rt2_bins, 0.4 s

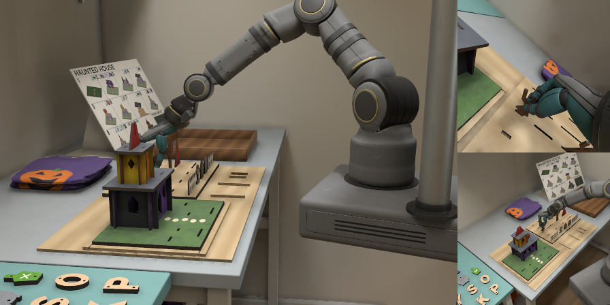R 570 74 70, -4 13 -99, 96 29 0, 0, tips 13 32 105, 18 44 106, 4 44 106. Base. Camera -150 1154 415, 42 -87 -23, -90 -43 -1

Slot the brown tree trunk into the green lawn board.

0 127 128 133 128 128 128 255 128 128 128 128 128 128 128 128 128 128 128 128
